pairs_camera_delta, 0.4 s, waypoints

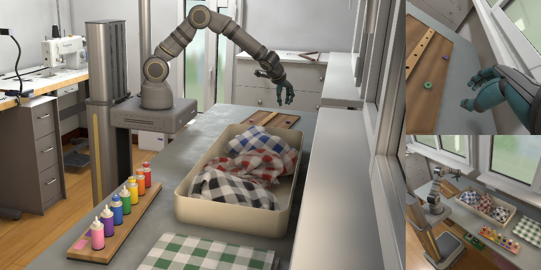R 339 -136 1742, 2 94 35, 82 -21 54, 29, tips 12 19 105, 20 60 106, 6 60 105. Base. Camera 580, 2 -95 -32

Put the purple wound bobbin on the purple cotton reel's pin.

position x=+47 y=-19 z=+134 rotation rx=+0.2 ry=-9.8 rz=-3.5 grip=+1 thumb thumb_x=+0 thumb_y=-1 thumb_z=+0 index index_x=+0 index_y=+0 index_z=+0 middle middle_x=+0 middle_y=+0 middle_z=+0 | base forward=+0 left=+0 turn_left=+0.0
